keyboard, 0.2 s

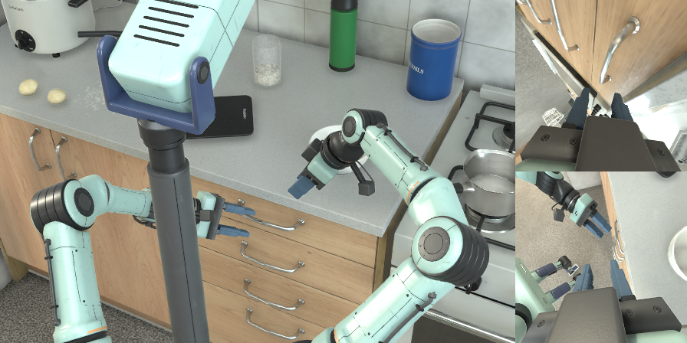R 47 961 1078, -50 83 27, 47 0 88, 32. L -75 1141 1159, 86 46 21, 29 -79 55, 40. Camera 1987, -3 65 76, 100 4 0

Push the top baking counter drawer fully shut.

L> a3 r4 s3
